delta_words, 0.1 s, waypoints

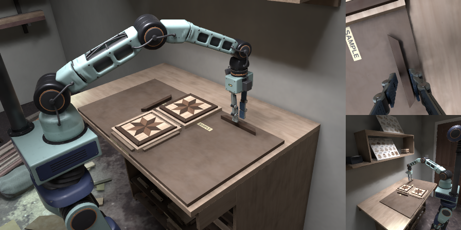R 206 669 1107, 0 100 -1, 80 0 60, 29. Base. Camera 736, -5 50 86, 100 10 0

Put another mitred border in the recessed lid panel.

R down 16 tipaway 0 B500500500
